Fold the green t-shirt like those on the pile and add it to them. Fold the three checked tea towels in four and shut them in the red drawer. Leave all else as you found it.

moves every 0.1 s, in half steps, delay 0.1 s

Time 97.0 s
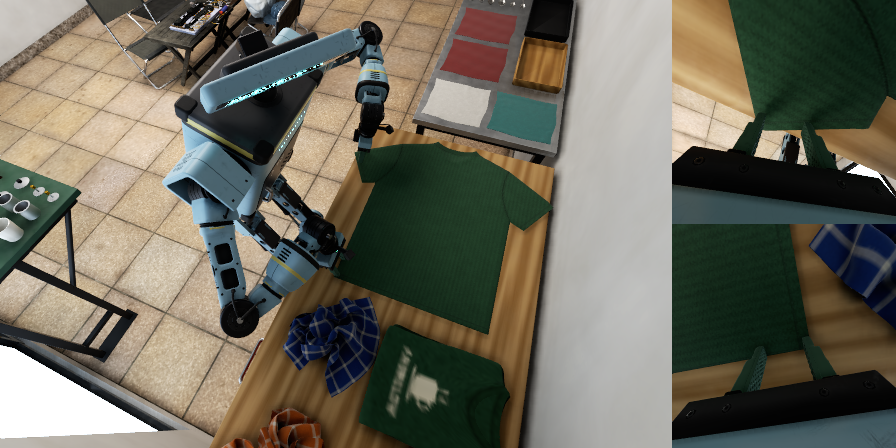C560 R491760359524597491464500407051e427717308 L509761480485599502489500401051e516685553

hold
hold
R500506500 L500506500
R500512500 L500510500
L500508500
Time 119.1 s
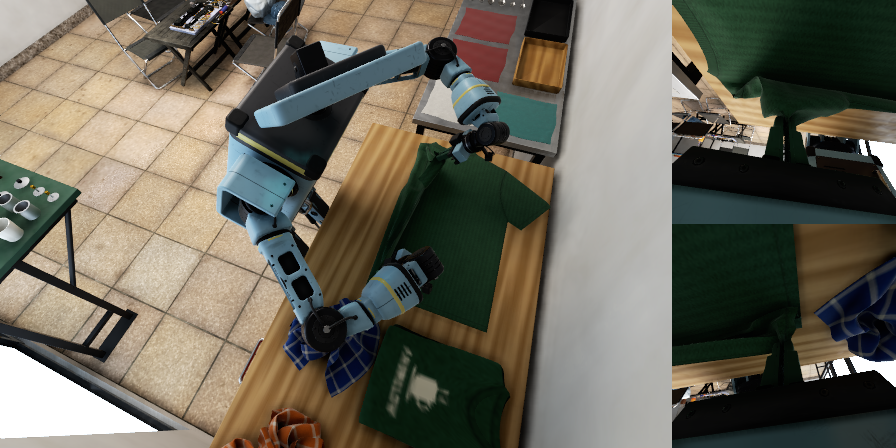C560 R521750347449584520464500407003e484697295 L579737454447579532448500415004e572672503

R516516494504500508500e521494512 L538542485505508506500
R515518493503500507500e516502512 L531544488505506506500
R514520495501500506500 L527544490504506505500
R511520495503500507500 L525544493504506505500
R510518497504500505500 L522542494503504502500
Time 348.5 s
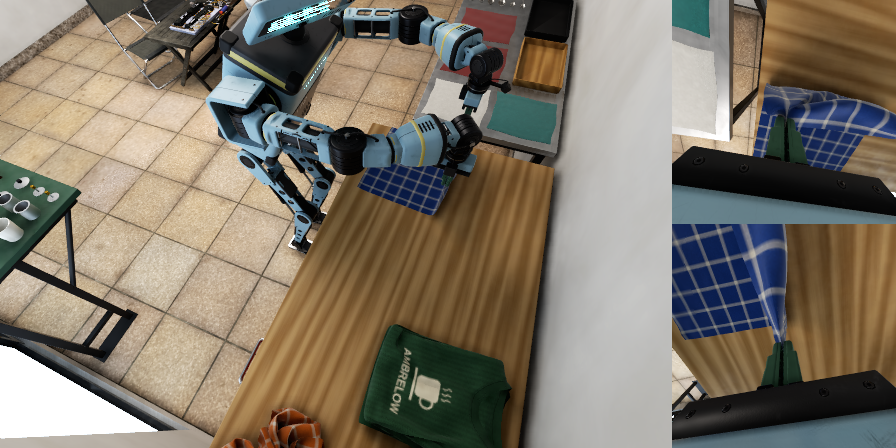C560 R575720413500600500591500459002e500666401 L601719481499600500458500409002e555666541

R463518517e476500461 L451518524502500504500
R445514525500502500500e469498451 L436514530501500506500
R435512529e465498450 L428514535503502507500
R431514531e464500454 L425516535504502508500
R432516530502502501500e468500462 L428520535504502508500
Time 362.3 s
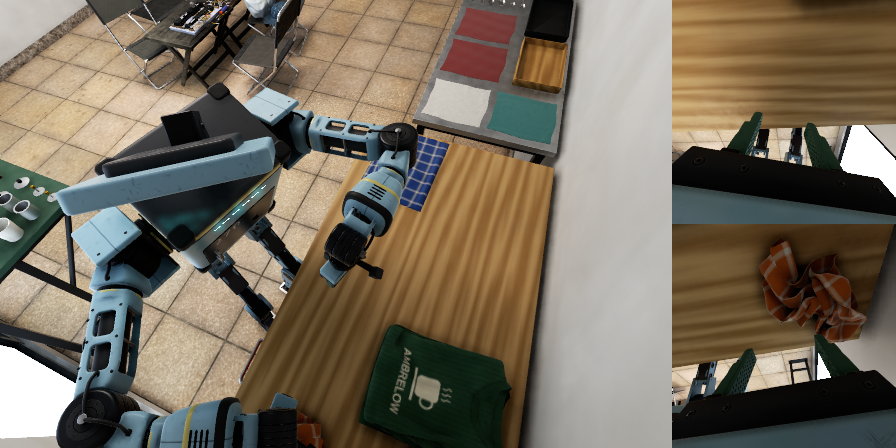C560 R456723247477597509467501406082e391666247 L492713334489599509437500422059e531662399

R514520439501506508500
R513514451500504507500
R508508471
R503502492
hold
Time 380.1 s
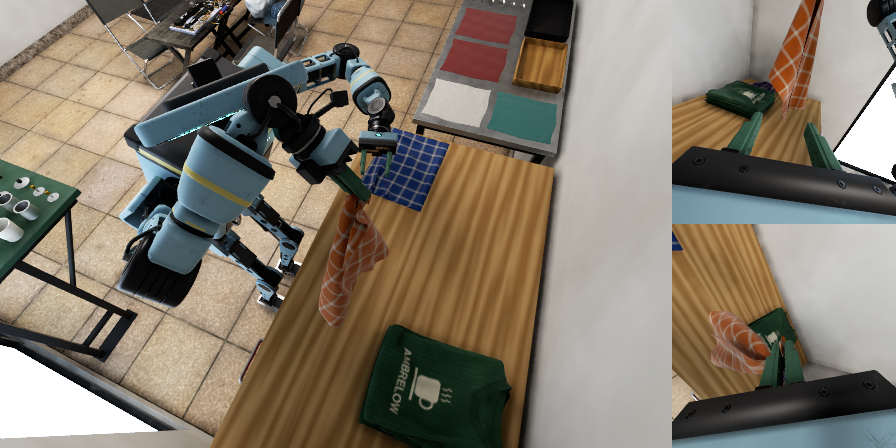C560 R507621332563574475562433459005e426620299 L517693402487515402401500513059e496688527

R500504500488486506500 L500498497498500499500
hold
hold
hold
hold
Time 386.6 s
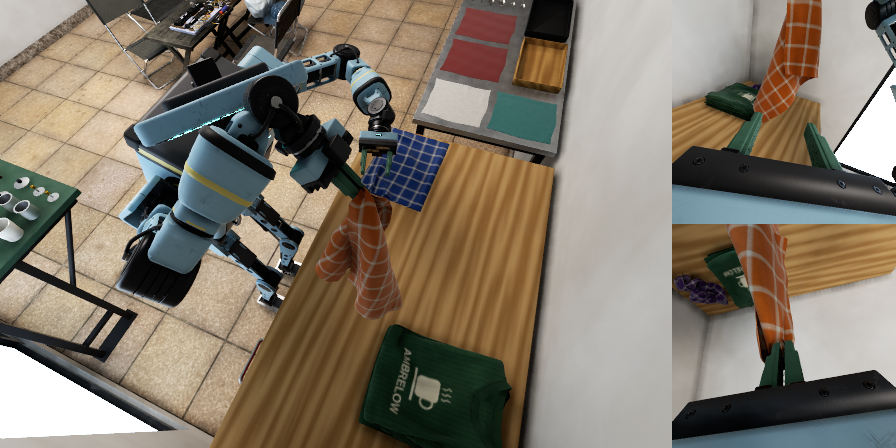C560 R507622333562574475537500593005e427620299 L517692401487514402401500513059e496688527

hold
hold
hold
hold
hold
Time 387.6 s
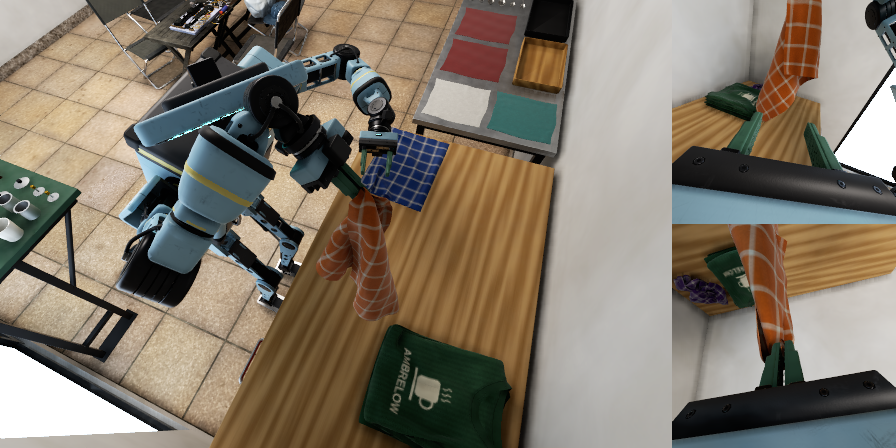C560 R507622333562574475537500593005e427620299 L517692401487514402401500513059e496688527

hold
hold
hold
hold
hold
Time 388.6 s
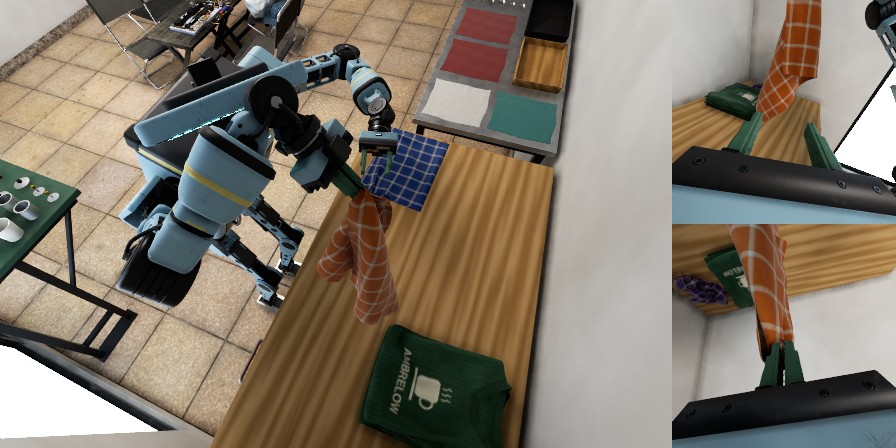C560 R507622333562574475537500593005e427620299 L517692401487514402401500513059e496688527

R500500500497492500500 L504498491500504500500
R502500501493486503500 L508496479499508502500
R502500501492482501500 L511494468499510502500
R502500504489480502500 L512494467498510499496e529504464
R502500504489476502500 L512492462498512499500e532506456
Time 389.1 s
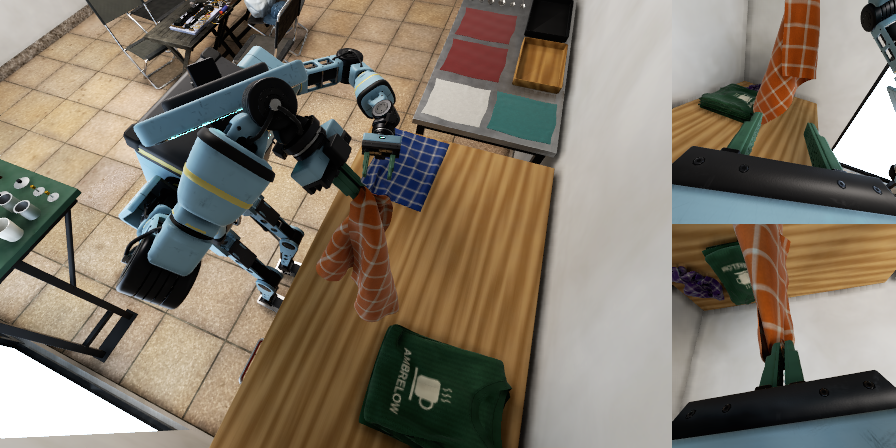C560 R507622333564574478529504596005e426621298 L519691397482513403402500518059e500690522

R503500507489474502500 L512492459499512502500
R502500504488474503500 L514492456499512502500
R502500504486472502500 L517490456497514500496
R501498506486470502500 L516490455497514500500
R501500506486470502500 L515492452497514500500e525518432
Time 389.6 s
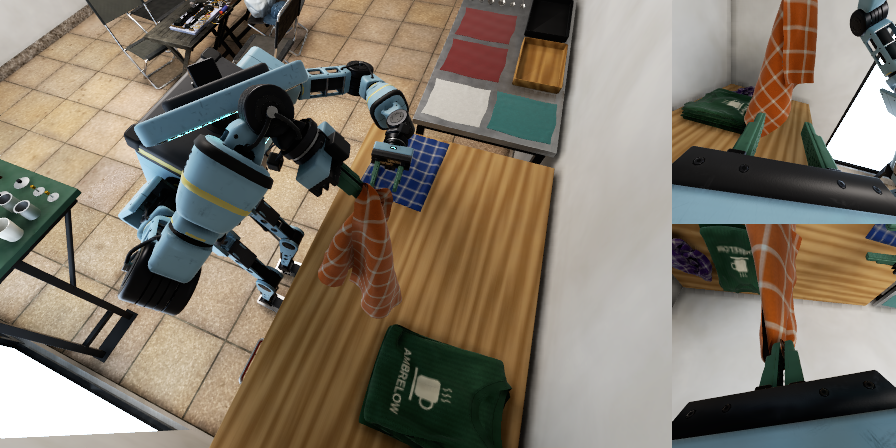C560 R508621334567573485505516599005e426623296 L523689386470512405405500530051e509693508

R501500506488472503500 L516492455498514499500e521516429
R501500506488472503500 L516492455500514500496
R501500506486472502500 L516492457499514502500
R502502504489474502500 L515494459499512502500
R501500506489476502500 L512492462497512500500
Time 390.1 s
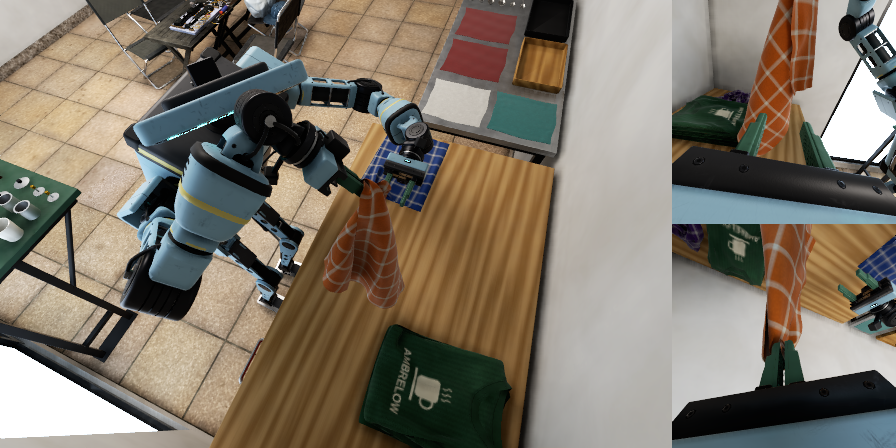C560 R508621336568573494478529593005e426625295 L527687373457510410410500543047e514696489

R499500504489480502500 L512492467497510500500
R499500504492484501500e516514499 L511494471500508500500e506502447
R500500503494488501500e530528499 L509494477500508500497
L505500486
R501500498500498500500 L502500494
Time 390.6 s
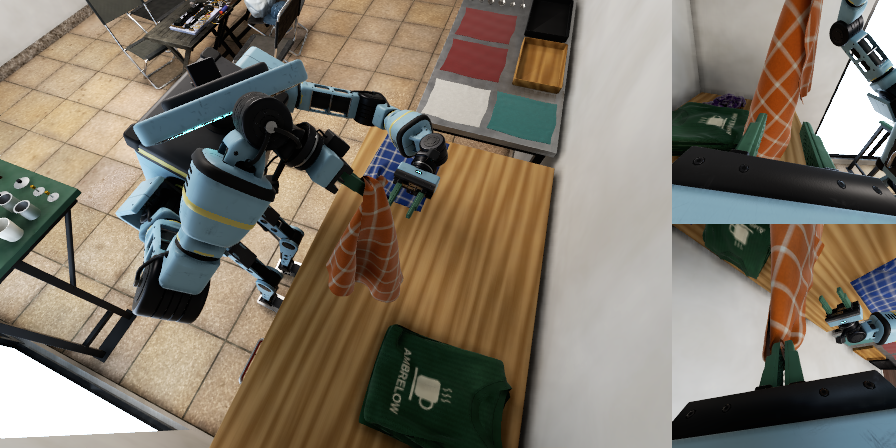C560 R508622337567574499461536585005e430629294 L530685364448509415415500552044e517696474

R499498502
hold
hold
hold
hold
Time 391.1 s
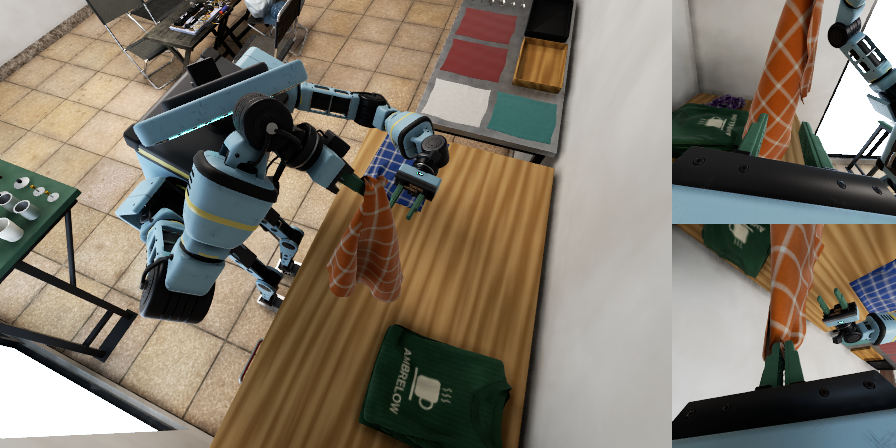C560 R508622337567574500461536585005e430630294 L530685363448509415415500552044e517696473

hold
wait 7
L481504492499508502500
L461508479496514502496
L447512471495520504500
L439512468495524504496e487528449
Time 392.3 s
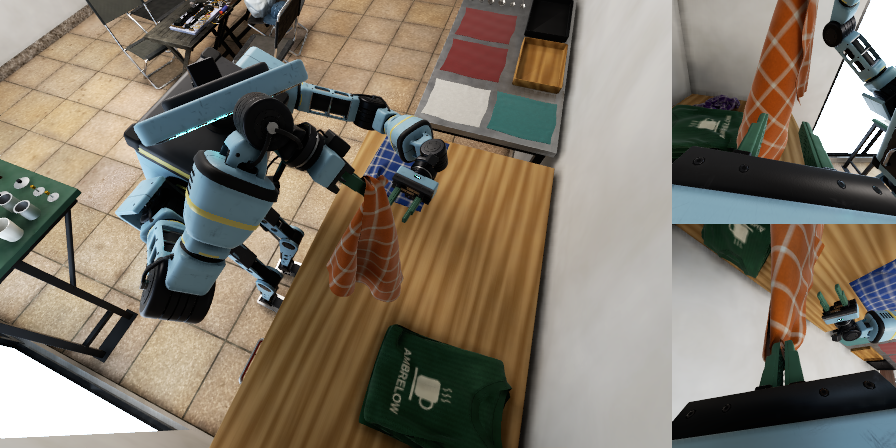C560 R508622337567574500461536585005e430630294 L526686361444507418418500557042e516697470

L437514467495524504500e485530445
L437514467495522504500e487520449
L444512472496520505500
L456510478498518503500
L477506488
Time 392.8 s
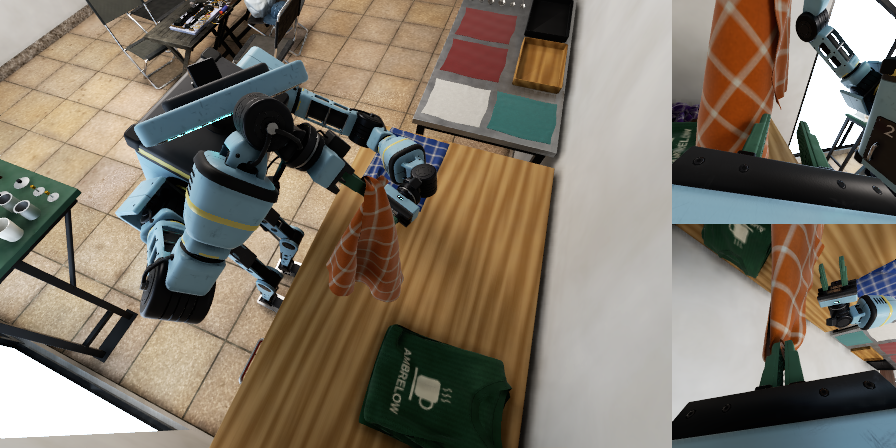C560 R508621337567574500461536585005e430630294 L509690353427501432432500573038e513703456

L492500497500502500497
L500500500500500500497
L500500500
hold
L500500500
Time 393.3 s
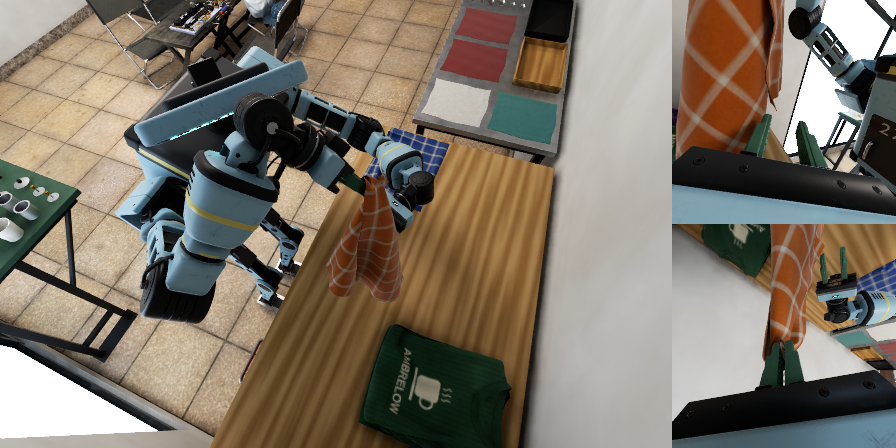C560 R508622337567574500461536585005e430630294 L506690351424500435435500576035e512704454

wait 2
L496500495
L493500490
L489500485
L487500483
L487500483
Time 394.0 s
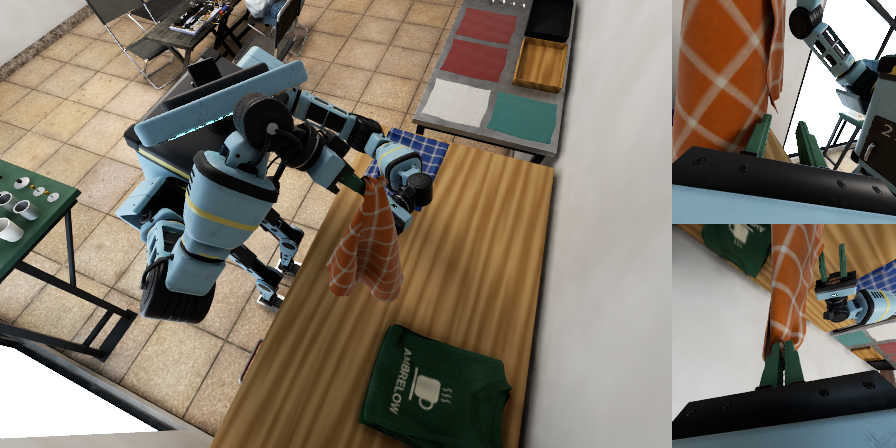C560 R508622337567574500461536585005e430630294 L505690349424500435435500576035e512704452

L486498482
L486496482
L484494484
L486490485
L488488489
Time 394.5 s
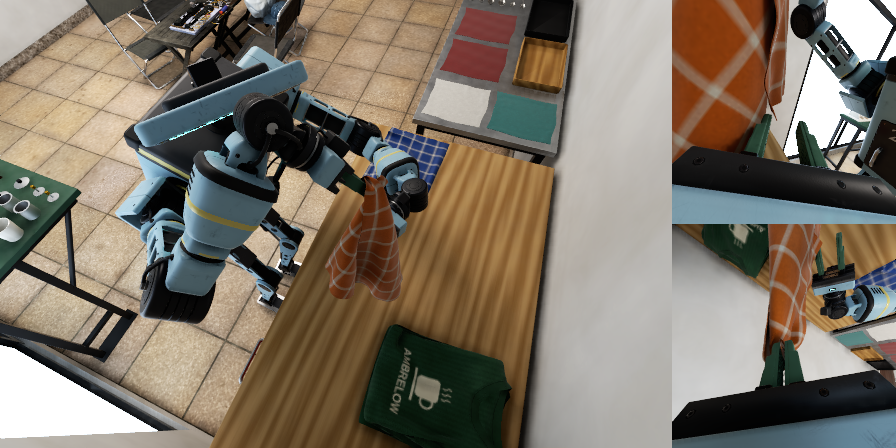C560 R508622337567574500461536585005e430630294 L501690345424500435435500576035e510704449

L491488491
L494488495
L497492498
hold
hold
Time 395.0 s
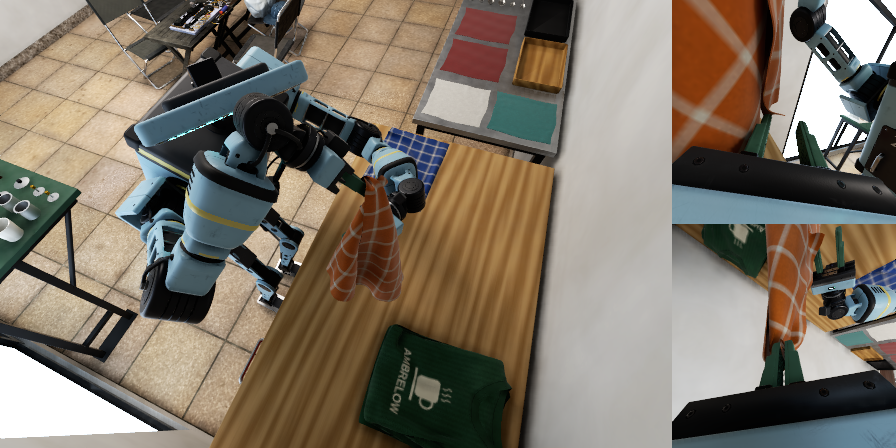C560 R508622337567574500461536585005e430630294 L499687342424500435435500576035e510703447

hold
hold
hold
hold
hold
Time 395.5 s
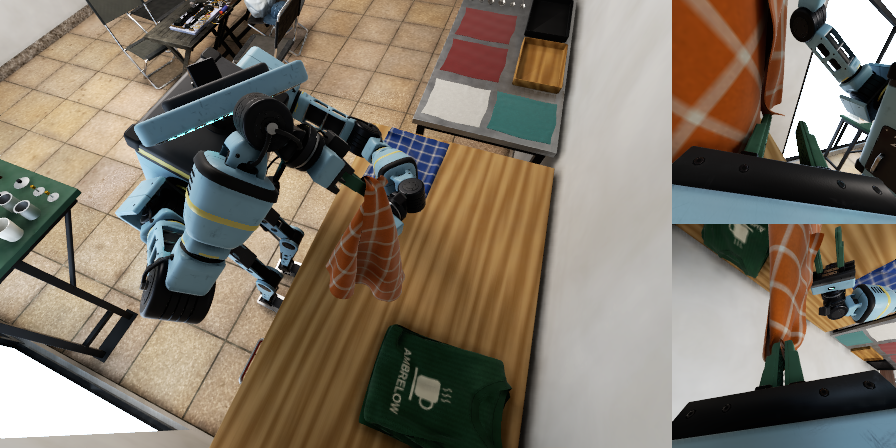C560 R508622337567574500461536585005e430630294 L499687342424500435435500576035e510703447

hold
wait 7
L500502500505498506500e504496508
L500504500512496511500
L502506501517494514500
L500504500519494518500
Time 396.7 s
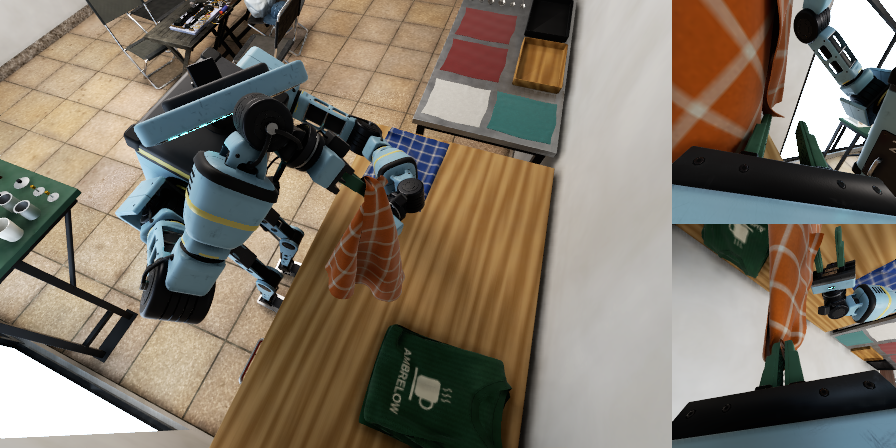C560 R508622337567574500461536585005e430630294 L499687342425500434434494575035e511702449

L501504498522492521500
L500502497524492522500
L500500497522492524500e497512510
L500498497521490522500
L500498497521490522500
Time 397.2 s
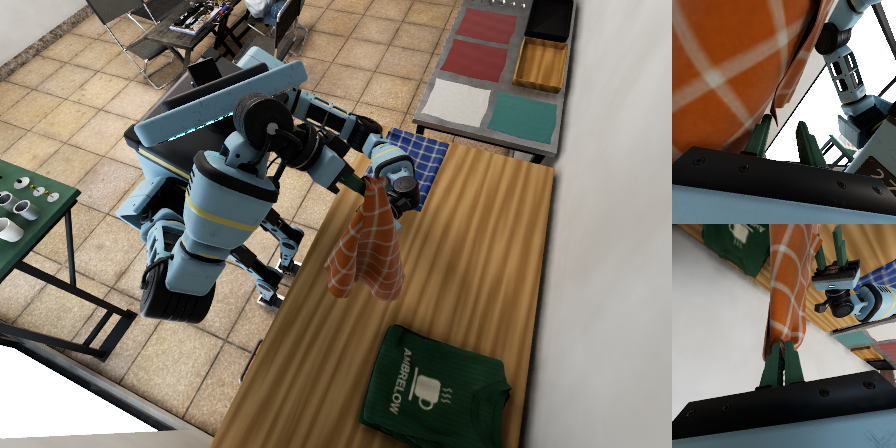C560 R508622337567574500461536585005e430630294 L499688342430500428433466565035e511704452

L501496496519492521500
L499496494514494518500
L500496497512494514500
L498498499
L500500500
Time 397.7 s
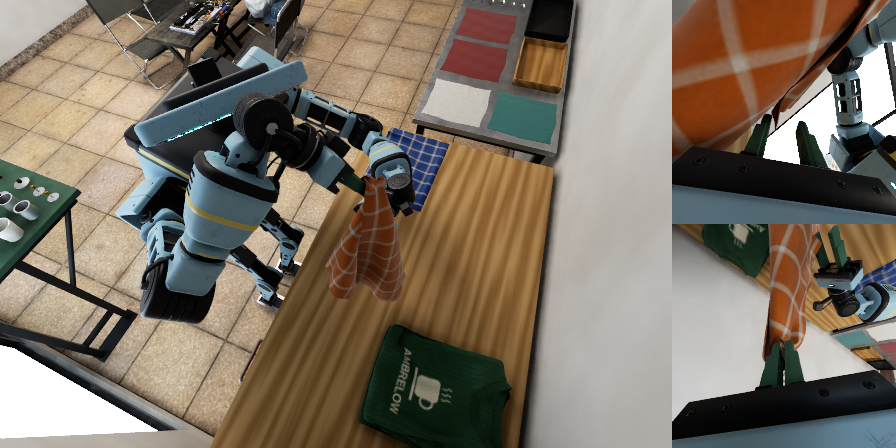C560 R508622337567574500461536585005e430630294 L499687341436500423436444553035e512703455

L500500500500500500500
hold
hold
hold
hold
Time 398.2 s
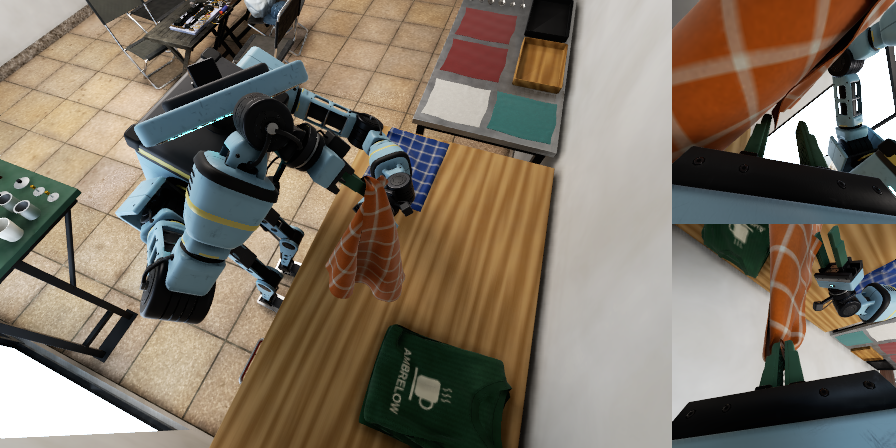C560 R508622337567574500461536585005e431630294 L499687341437500423436443552035e513703456

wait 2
L497498493
L497496488
L498492486
L499490487500500500496
L503490490
L506494492500500500490
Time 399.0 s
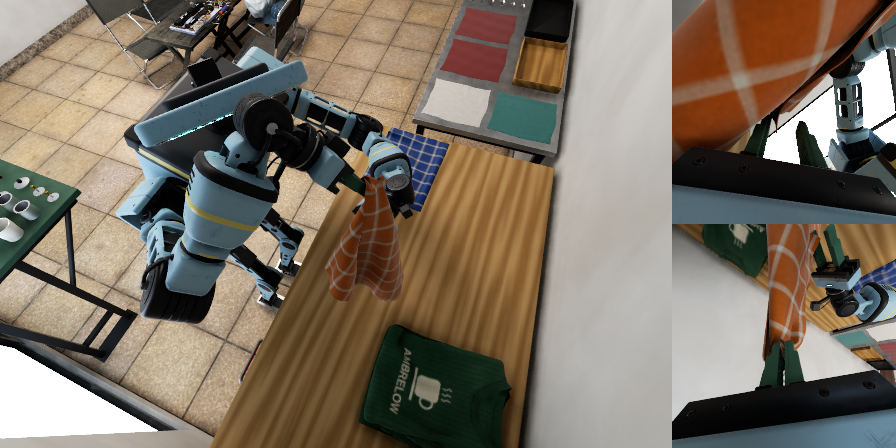C560 R508622337567574500461536585005e430630294 L498685338437500423436443552032e512702453

L507498493
L506502495500500500491
L505504496
L502504497500500500493
L502504497
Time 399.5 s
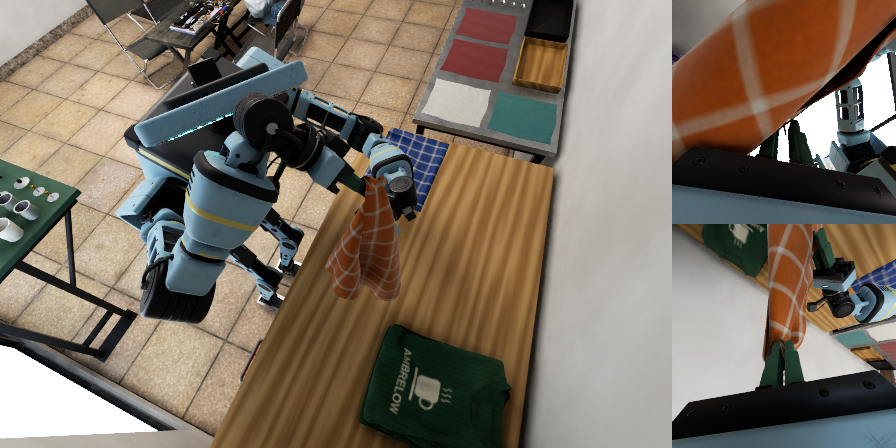C560 R508622337567574500461536585005e430630294 L500685336436500423437443552013e512701450

L502504497500500500505
hold
hold
L502500501500500500495
hold
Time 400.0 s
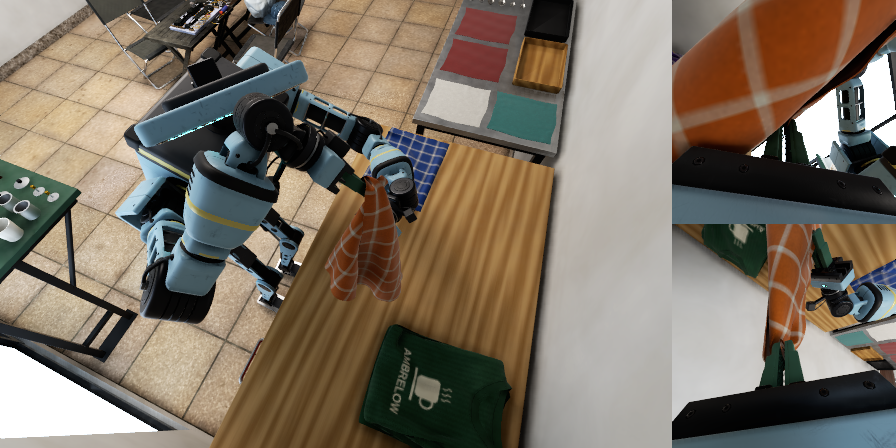C560 R508622337567574500461536585005e430630294 L500686336436500423437443552006e512702450

hold
hold
hold
hold
hold
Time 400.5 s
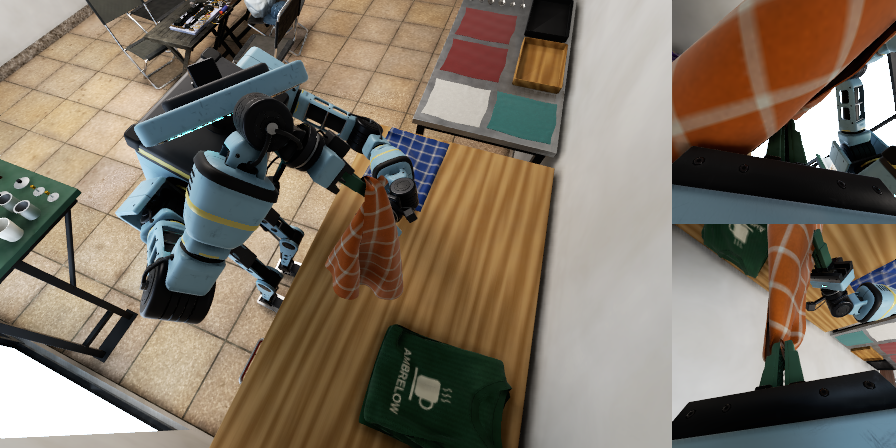C560 R508622337567574500461536585005e430630294 L500686336436500423437443552002e512702450

hold
hold
hold
hold
hold
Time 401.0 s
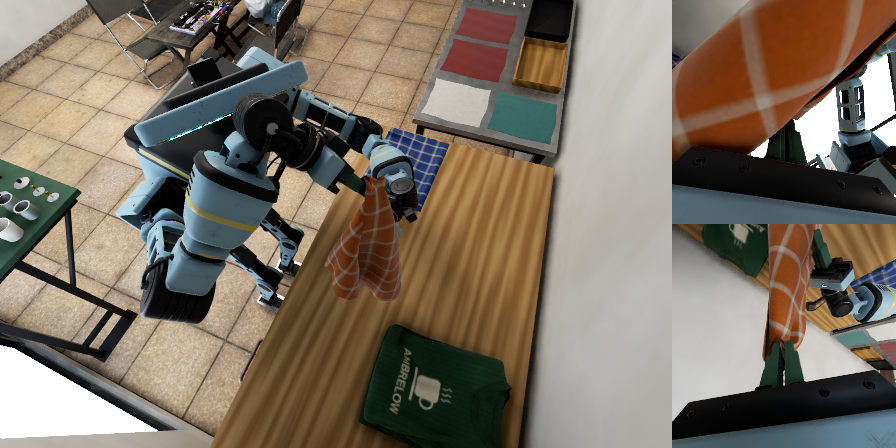C560 R508622337567574500461536585005e430630294 L500686336436500423437443552002e512702450

hold
hold
hold
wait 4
R499502502500502500500 L505498514502498494500
R498504503502504501500 L511496530504496488500
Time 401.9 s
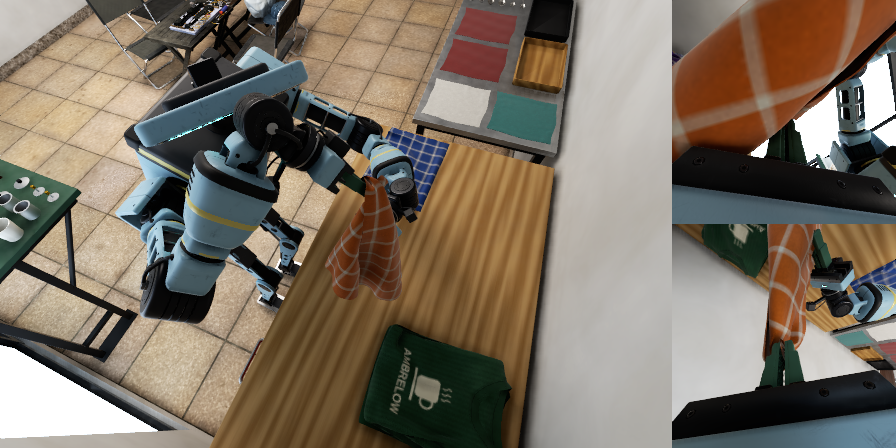C560 R508622337567574500461536585005e430630294 L500686336436501423436443552002e512702450

R496504505503506502500 L514496539503496485500e517478544
R496504505503508502500 L514498542504496484500
R498506503504508501500 L514494545506496482500
R498508503504508501500 L516494546506496482500
R495508504503510502500 L518494547505496479500
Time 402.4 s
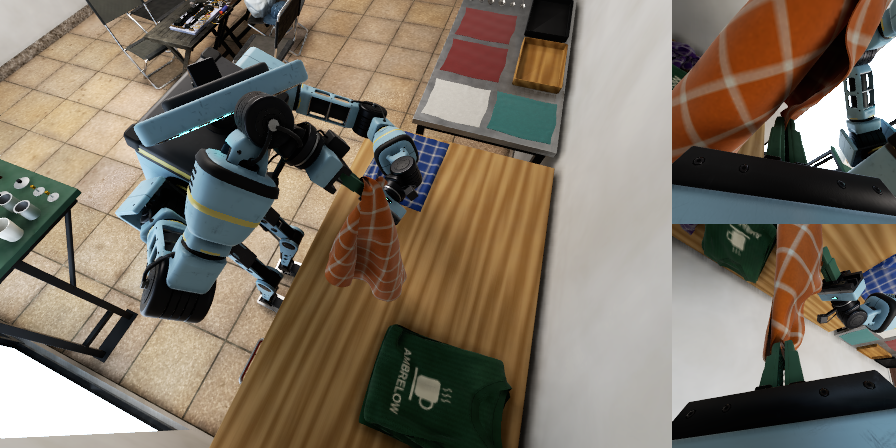C560 R507623338566575498466532588005e431630294 L504685348441513420426452547002e516696462

R495506506503510502500 L517492549506496477500
R495506506504510501500 L517492549506494477500e510462551
R495508504504512501500 L516490546508494476500
R495508504506512502500 L513488544509496474500
R495508506505512504500 L510488544510498475500
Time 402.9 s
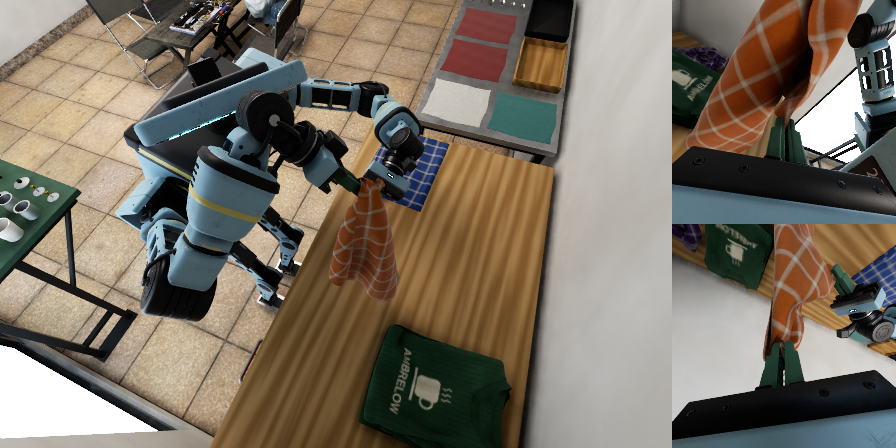C560 R506625339564576494475528593005e431629295 L509682361450530419415466540002e518688476

R495510506505512504500 L510486544512500474500
R495510506506512502500 L511484543513500472500
R494510505506512502500 L510482541513500472500
R493508507506514502500 L510482541513500475500e498450530
R494508508506514502500 L510480541514500473500e497450525
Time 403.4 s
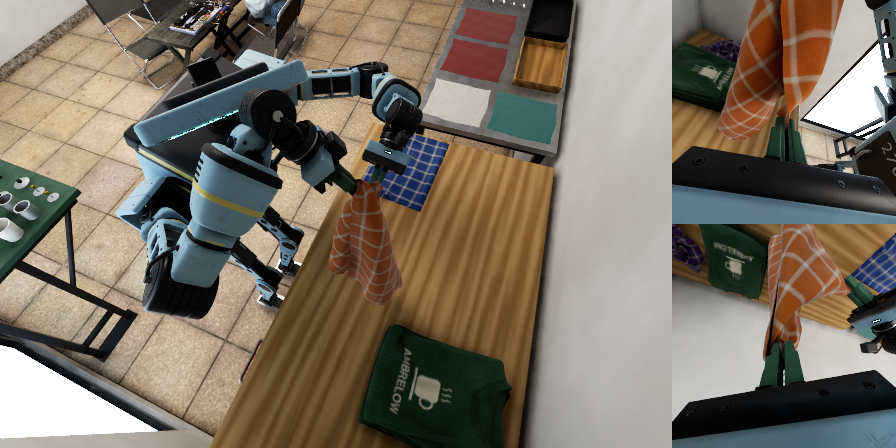C560 R505628341562578491486522597005e432629296 L512678373461551423408485537002e519677485

R494510508506512502500 L511478540513498472500e495454521
R495510506506514502500 L512476538514498471500
R494510505506514502500 L510476537514500471500
R494510505506514502500 L509474536514500471500
R494510508506514502500 L510472534513500472500
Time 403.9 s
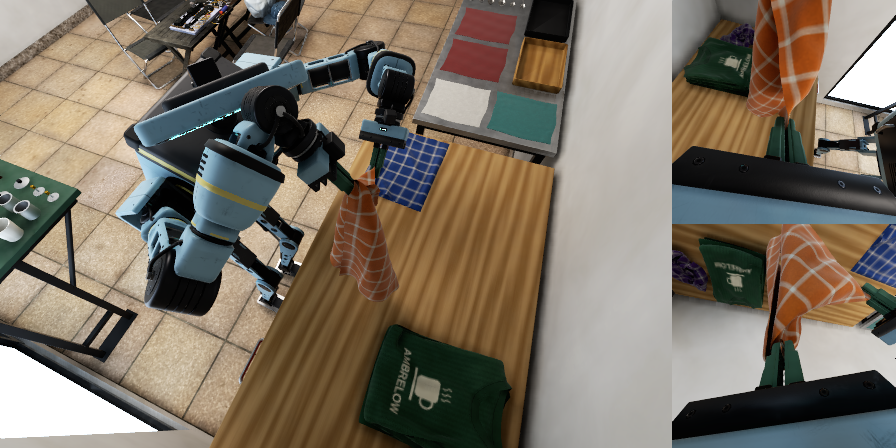C560 R503631343559580488498516599005e433628297 L515672384478569431407505536002e517664492

R494510508505514504500 L511470533513500472500
R494510508505512504500 L509470531514500471500
R495508506506512502500 L509470529514498471500
R494510505506514502500 L510470527514498473500
R494510505506514502500 L510470527515496476500
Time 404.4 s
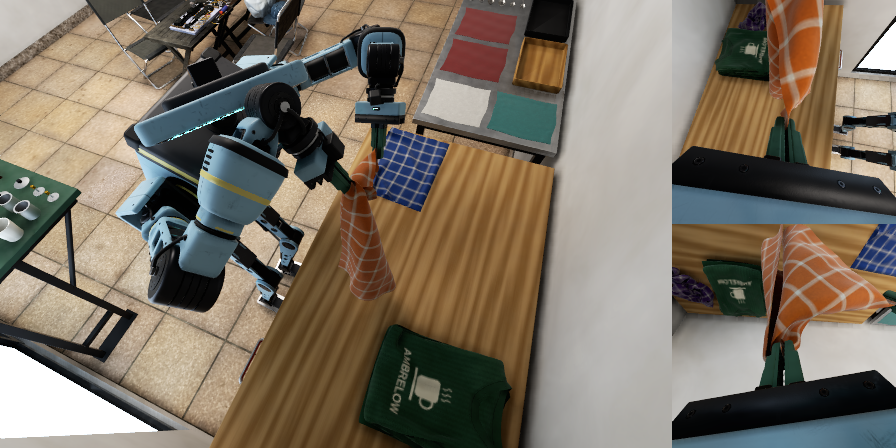C560 R502633345555582485511511599005e434628298 L518663392499580440411526537002e515654494

R495508506506512502500 L508472526516492477500
R495508506506512502500 L505470524517490480500e486454495
R493510507506512502500 L504468522518490481500
R493508507504512501500 L504468522517488483500
R495506506504512501500 L504468522517488483500
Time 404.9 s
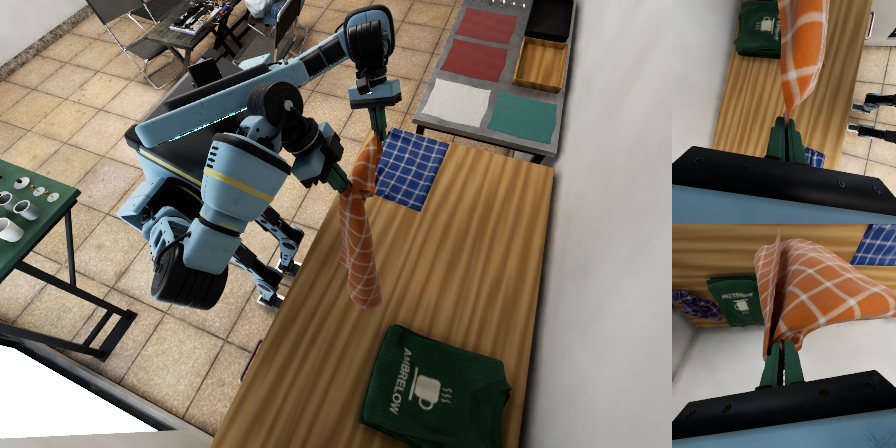C560 R500636347552584483522506597005e435628299 L520655399519587455414537535002e512642493

R498508506505512504500e496490505 L502468521516490484500
R496510505505510504500e492486504 L500468517516490484500
R494508505504510501500e492488501 L501470516513490485500
R495506504504510501500e493490503 L499472514513490485500
R496506505504508501500 L499474514512492487500
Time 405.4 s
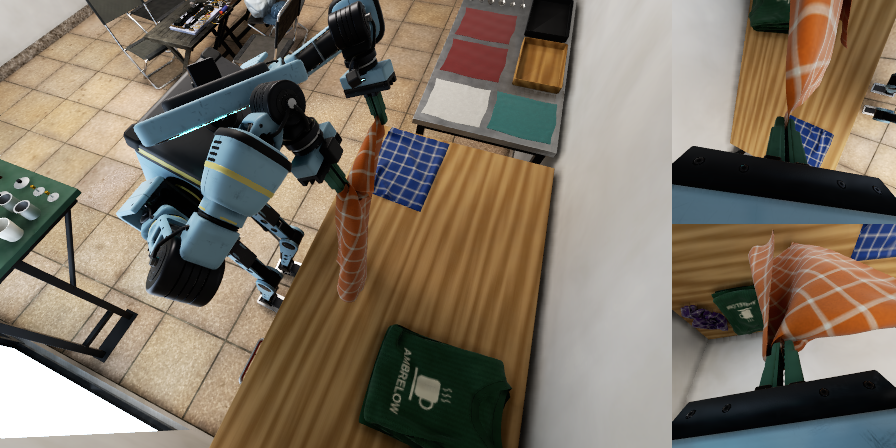C560 R499638348549586482532502595005e434625300 L521646404536588470417545532002e508632490

R496506505503508502500 L501474513511492488500
R498504503502506501500 L500476510511492488500
R498504503502506501500 L499480509510494490500
L499488504
L500494503501498498500
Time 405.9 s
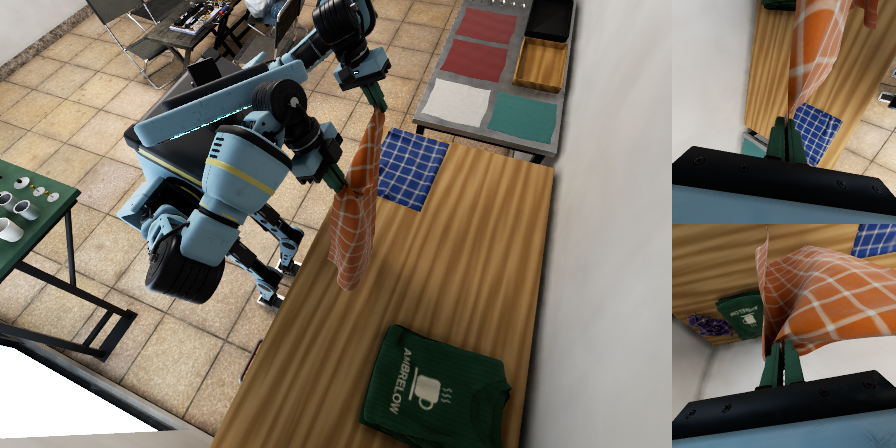C560 R498640349546587481538500593005e434624301 L521640407546587481420550532002e505625486

hold
hold
hold
hold
hold
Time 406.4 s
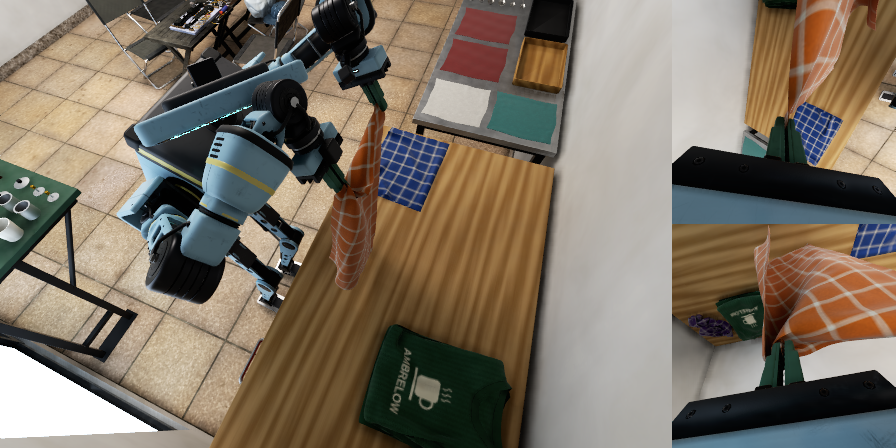C560 R498640349546587481538500593005e435624301 L521639407547587482419550532002e504625486

hold
hold
hold
hold
hold
B498500500
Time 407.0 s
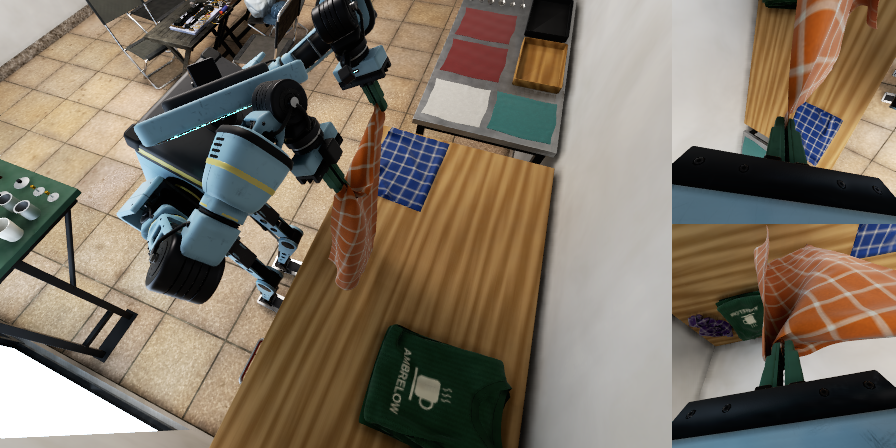C560 R498640349546587481538500593005e434624301 L521639407547587482419550532002e504625486

B488503500
B474507501
B464509501
R489494509500502497500 B462509501
B472507500
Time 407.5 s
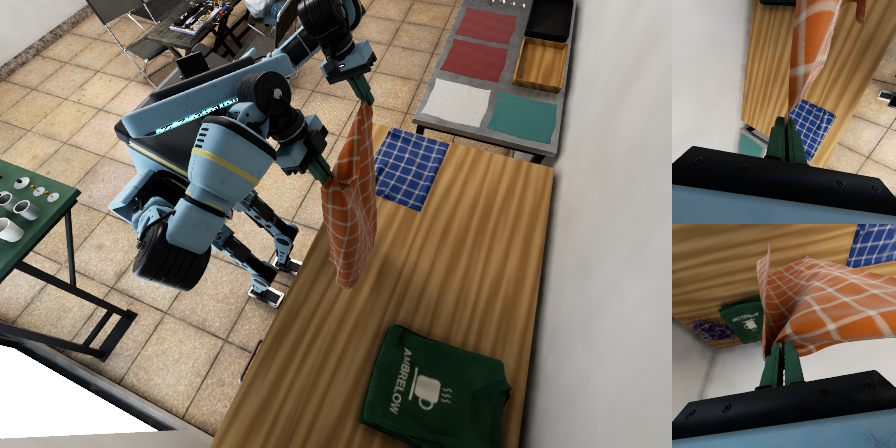C560 R488640357546587481538500593005e427624307 L511639415547587482419550531002e496625492

B488504500
hold
R513506492
hold
hold
